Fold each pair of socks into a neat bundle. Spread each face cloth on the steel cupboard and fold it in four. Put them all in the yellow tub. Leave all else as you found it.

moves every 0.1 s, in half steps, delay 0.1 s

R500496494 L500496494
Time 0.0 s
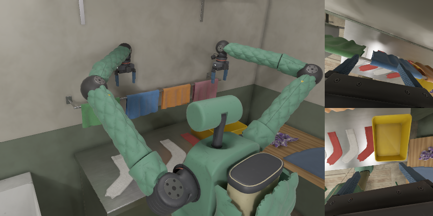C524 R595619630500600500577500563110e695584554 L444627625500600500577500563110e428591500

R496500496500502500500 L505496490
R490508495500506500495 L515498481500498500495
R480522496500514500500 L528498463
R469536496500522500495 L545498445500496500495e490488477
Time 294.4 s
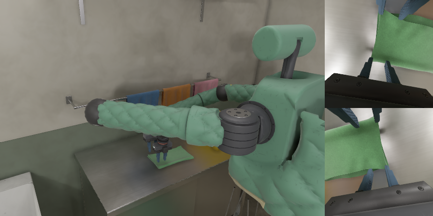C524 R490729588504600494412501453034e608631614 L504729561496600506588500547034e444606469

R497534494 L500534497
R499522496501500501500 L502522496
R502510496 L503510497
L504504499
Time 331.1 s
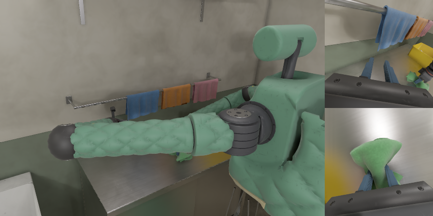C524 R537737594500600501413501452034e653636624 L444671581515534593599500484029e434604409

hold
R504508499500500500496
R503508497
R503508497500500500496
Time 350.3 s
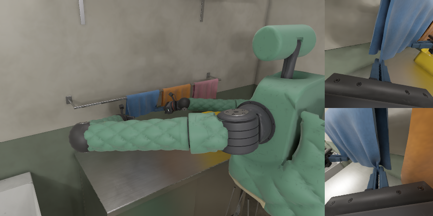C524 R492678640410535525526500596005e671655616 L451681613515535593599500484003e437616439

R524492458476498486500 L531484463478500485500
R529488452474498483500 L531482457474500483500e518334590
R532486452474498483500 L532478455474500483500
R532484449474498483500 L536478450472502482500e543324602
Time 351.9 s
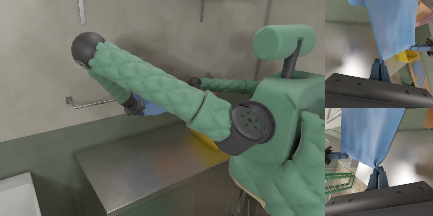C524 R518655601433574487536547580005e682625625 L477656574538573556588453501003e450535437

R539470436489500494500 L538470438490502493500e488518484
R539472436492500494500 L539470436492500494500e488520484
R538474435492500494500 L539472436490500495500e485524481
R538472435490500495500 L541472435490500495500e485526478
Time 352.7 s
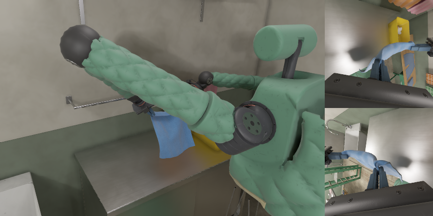C524 R534643575440576478541554574005e688620625 L493644548546576546584446506003e450532414

R514494476
hold
R503502497499500499500 L501500501
hold
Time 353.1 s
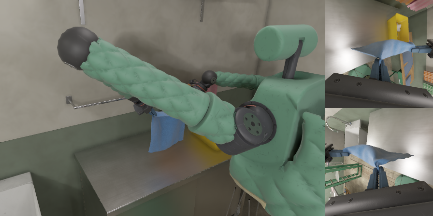C524 R537642571440577476541555573005e688620625 L494644547547576545583445506003e450532413

hold
R502498496
R502498496
R502496496 L502498496
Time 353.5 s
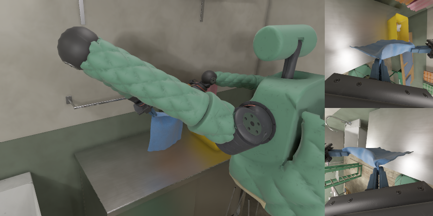C524 R537642571441577476541555573005e688620625 L494643547547576545583445506003e450532413

hold
hold
hold
R500500497 L503500497
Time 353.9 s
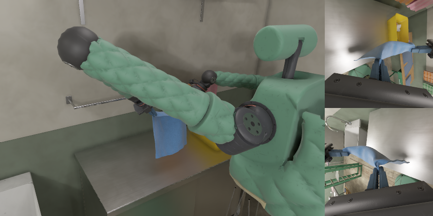C524 R537642571441577476541555573005e688620625 L494643547547576545583445506003e450532413

hold
hold
hold
hold
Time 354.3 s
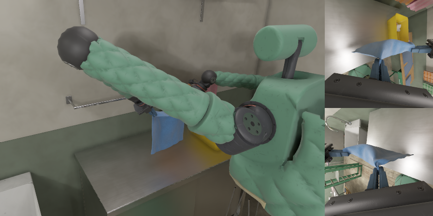C524 R537642571441577476541555573005e688620625 L494643547547576545583445506003e450532413

hold
hold
hold
hold
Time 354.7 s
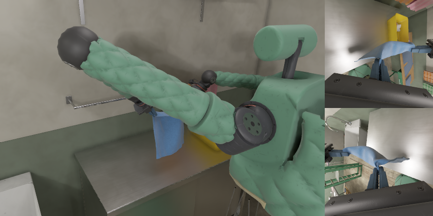C524 R537642571441577476541555573005e688620625 L494643547547576545583445506003e450532413

hold
hold
hold
hold
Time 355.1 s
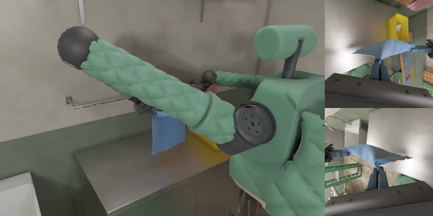C524 R537642571441577476541555573005e688620625 L494643547547576545583445506003e450532413

hold
hold
hold
hold
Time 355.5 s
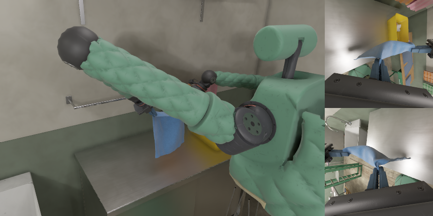C524 R537642571441577476541555573005e688620625 L494643547547576545583445506003e450532413

hold
hold
hold
hold
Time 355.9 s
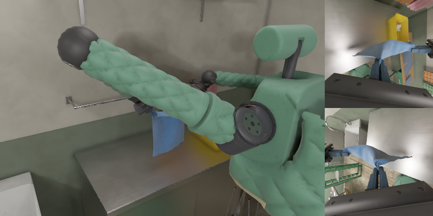C524 R537642571441577476541555573005e688620625 L494643547547576545583445506003e450532413

hold
hold
hold
hold
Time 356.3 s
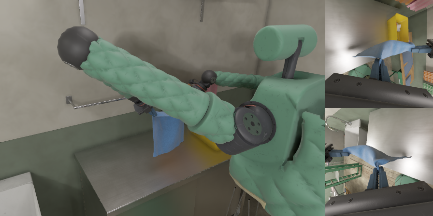C524 R537642571441577476541555573005e688620625 L494643547547576545583445506003e450532413

hold
hold
hold
hold
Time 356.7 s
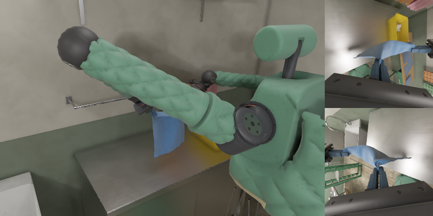C524 R537642571441577476541555573005e688620625 L494643547547576545583445506003e450532413

hold
hold
hold
hold
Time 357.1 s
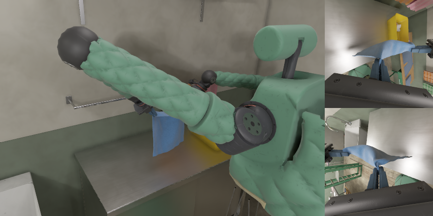C524 R537642571441577476541555573005e688620625 L494643547547576545583445506003e450532413

hold
hold
hold
hold
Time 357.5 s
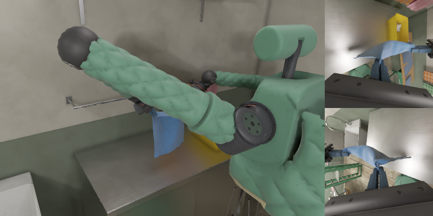C524 R537642571441577476541555573005e688620625 L494643547547576545583445506003e450532413

hold
hold
hold
hold
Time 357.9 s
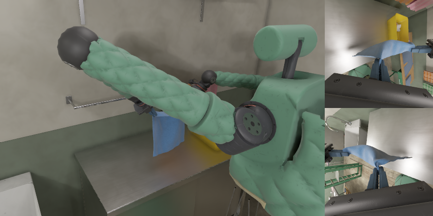C524 R537642571441577476541555573005e688620625 L494643547547576545583445506003e450532413

hold
hold
hold
hold
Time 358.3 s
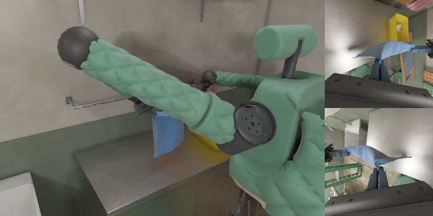C524 R537642571441577476541555573005e688620625 L494643547547576545583445506003e450532413

hold
hold
hold
hold
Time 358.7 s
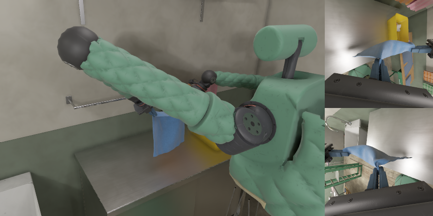C524 R537642571441577476541555573005e688620625 L494643547547576545583445506003e450532413

hold
hold
hold
R499500501 L500500500503498500500
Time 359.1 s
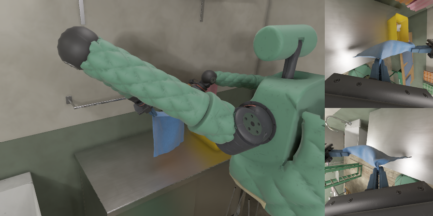C524 R537642571441577476541555573005e688620625 L494643547547576545583445506003e450532413

R497502508 L500500506507496502500
R491504517 L497500514514494503500
R488504525501500501500 L494500520521492505500
R486506526 L493502522525490504500
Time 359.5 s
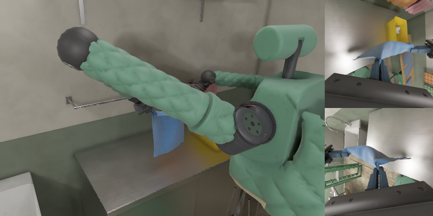C524 R535642573441577476541555573005e688620625 L494643549545574550584445505003e450532412

R486506529501500501500 L493502525527488505500
R486506529503502503500 L492502527527488505500e475550532
R486504529 L492500527527488505500e475550532
R488504528 L493502525525490507500
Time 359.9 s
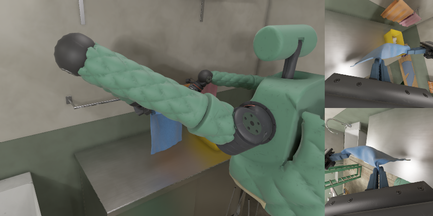C524 R532643581440576477541554574005e687621625 L491644555537563568586448502003e447537412

R488504528501500501500 L493504525524490511500
R489504529 L492502527521490516500
R489504529501500501500 L493502528519490521500e489526562
R492504529 L495502530518490522500e486532562
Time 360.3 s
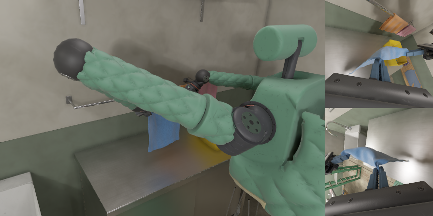C524 R528644587439576478540554574005e686622625 L489644561526554580590457500003e447539416

R493504528 L493504528516488520500e485540560
R492504527501502501500 L492504527516490520500e484546559
R492504527 L492506527515492522500e481554556
R493504528503500503500 L493504528511504520500e478560547
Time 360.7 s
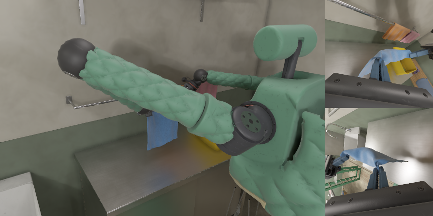C524 R526645594439576479540553575005e686622625 L487645568512547587596471503003e445543422

R495504530504500502500 L495506530506514519500e477564540
R497504530504500502500 L495504530504520516500e479564536
R500504527 L498504527502520514500e483556538
R503504521501502501500 L499502520501516513500
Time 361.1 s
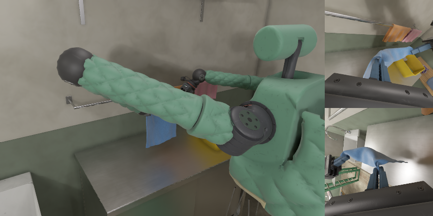C524 R525646600438576480539552576005e686622625 L486646574514546588598482494003e443548424

R502502514 L502502511502512509500
R503500506501500501500
hold
L503498497
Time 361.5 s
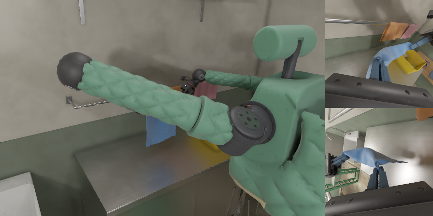C524 R525647604437575481539552576005e687622625 L485647577519546587598488485003e442551425

hold
L501500499500502503500
hold
hold
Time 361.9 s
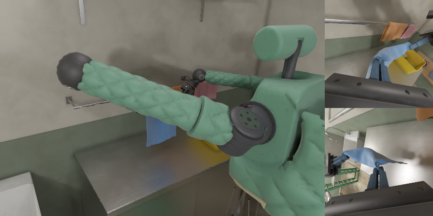C524 R525647604437575481539552576005e687622625 L485647577519546587598489485003e442551425

R501502499 L503498497500500500500
Re469504504 L503498497
R500500497
hold
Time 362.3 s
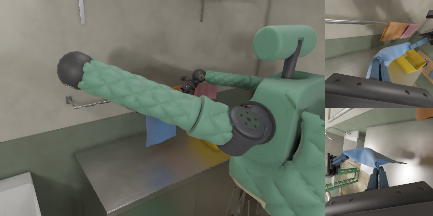C524 R525647604437575481539552576005e687621625 L485647577519546587598488485003e442551425

hold
hold
hold
hold
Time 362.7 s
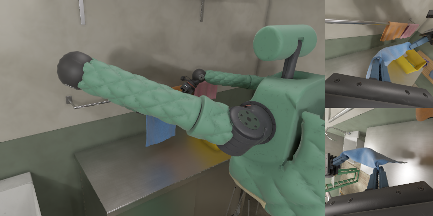C524 R525647604437575481539552576005e687621625 L485647577519546587598488485003e442551425

Le486550524
Le482558516
Le482560516
Le484558518
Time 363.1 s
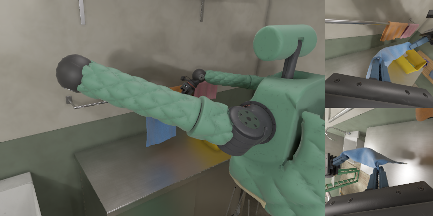C524 R525647604437575481539552576005e687621625 L485647578519546587598488485003e440555423

Le486554521
Le487552518
Le488548519
Le491544525
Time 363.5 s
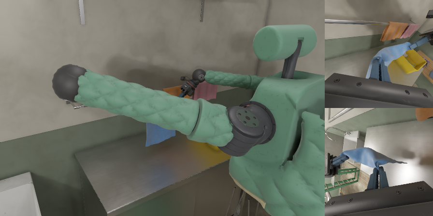C524 R525647604437575481539552576005e687621625 L485647577519546587598488485003e438562420

Le491548525
Le491546522
Le491544522
Le492540524
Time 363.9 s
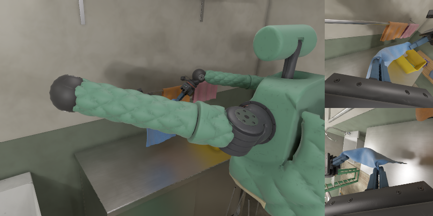C524 R525647604437575481539552576005e687621625 L485646577519546587598489485003e436570417

Le495540530
Le493538525
Le495536527
Le495540527
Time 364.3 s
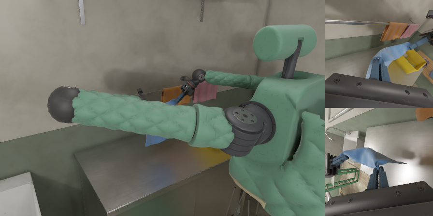C524 R525647604437575481539552576005e687621625 L485646577519546587598489485003e435578414

Le495542527
Le496542528
Le497540530
Le498548527
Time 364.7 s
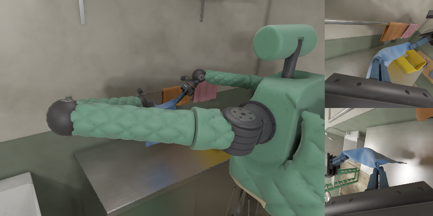C524 R525647604437575481539552576005e687621625 L485646577519546587598489485003e434586412

Le498548527
Re470512503 Le498552527
Le500554527
Le500558524
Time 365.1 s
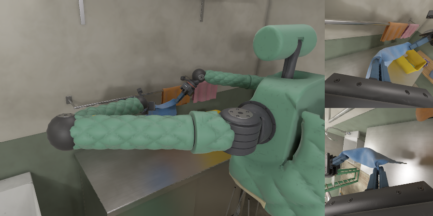C524 R525647604437575481539552576005e687621625 L485646577519546587598489485003e434597409

Le503560527
Le505566526
Le507568529
Le509574527
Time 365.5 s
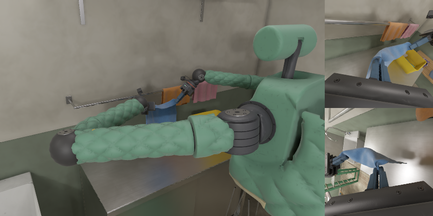C524 R525647604437575481539552576005e687621625 L485646577519546587598488485003e435614407

Le512576527
Le513576526
Le516576529
Le516570529
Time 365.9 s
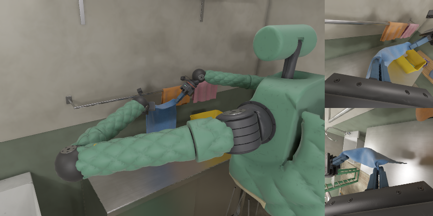C524 R525647604437575481539552576005e687621625 L485646577519546587598488485003e438629406

hold
hold
hold
hold
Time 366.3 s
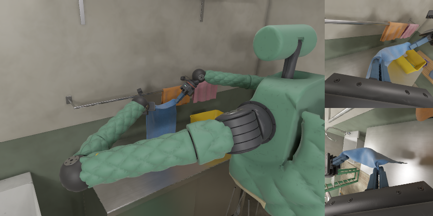C524 R525647604437575481539552576005e687621625 L485646577519546587598488485003e439633407

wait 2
R501500501 L501502501499500499500
R500502506 L500502506496500498500
R498504513 L498504513492500497500
R495504518 L496506520488500492500
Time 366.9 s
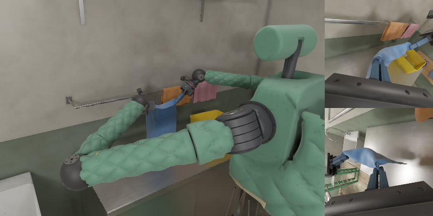C524 R525647605437575481539552576005e687621625 L484647579519548585598486486003e438632409

R492506527 L496510528482500489500
R490510534500502500500 L493512534478500488500
R490514539 L490514539475500485500
R489516541 L489518541474500483500
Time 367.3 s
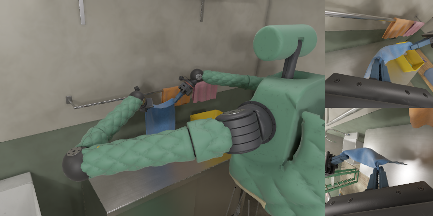C524 R522649611437575481539552576005e686622625 L482649585524557579597477488003e438630416

R486516538 L486518538472500482500
R484518536 L482520536472500482500
R483522538 L480522535472500482500
R483524535 L480524532475500485500e516508591
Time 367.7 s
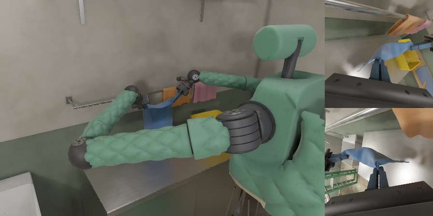C524 R519653620437575481539552576005e683624625 L478653594532568566592462494003e438629429

R483524532 L480524529476500486500e518508590
R485524528 L483524526479500486500e521514584
R488520519 L488520519483500488500
R491516514 L489516515488498492500
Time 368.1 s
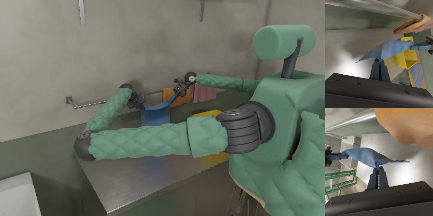C524 R515659628437575481539552576005e679626625 L474659601540574554588452501003e439628441

R495510510 L494510508492498497500
R498506504 L496506504494498497500
R499502499
hold
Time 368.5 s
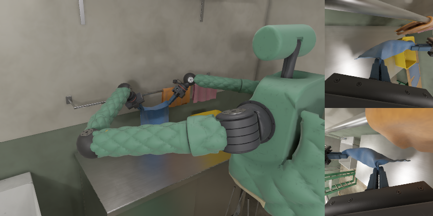C524 R514661630437575481539552576005e678628625 L473661603542576550586449504003e440628445

hold
hold
hold
hold
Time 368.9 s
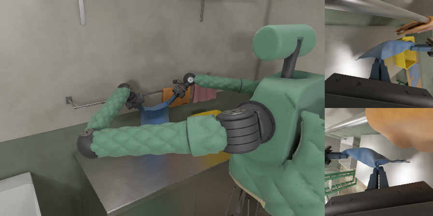C524 R514661630437575481539552576005e678628625 L473661603542576550586449504003e441628446

L497500500
hold
hold
hold
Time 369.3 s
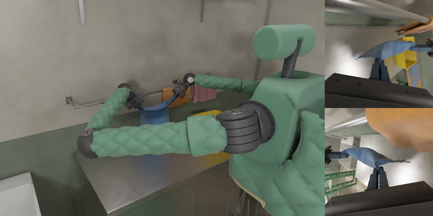C524 R514661630437575481539552576005e678628625 L472661603542576550586449504003e441628446

hold
hold
hold
hold
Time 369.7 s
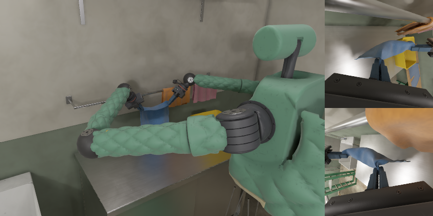C524 R514661630437575481539552576005e678628625 L472661603542576550586449504003e441628446

hold
hold
hold
hold
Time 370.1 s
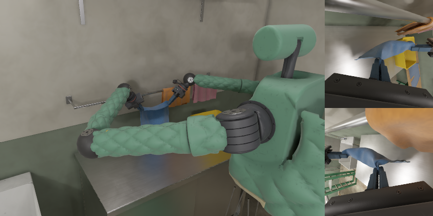C524 R514661630437575481539552576005e678628625 L472661603542576550586449504003e441628446

hold
hold
hold
hold
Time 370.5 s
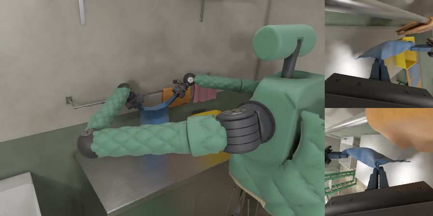C524 R514661630437575481539552576005e678628625 L472661603542576550586449504003e441628446

hold
hold
hold
hold
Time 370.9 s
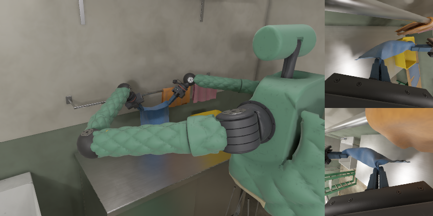C524 R514661630437575481539552576005e678628625 L472661603542576550586449504003e441628446

hold
hold
hold
hold
hold
